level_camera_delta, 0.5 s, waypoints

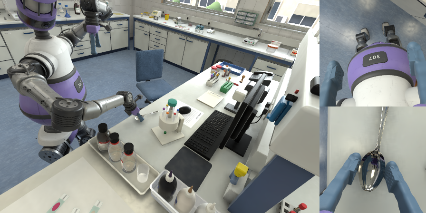R -56 676 757, 38 87 30, 62 0 -78, 38. L -315 314 881, 0 100 0, 10 0 -99, 100. Camera 1609, 7 61 79, 99 -11 0

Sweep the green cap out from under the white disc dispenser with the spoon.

R465482437498538504492 L500500500
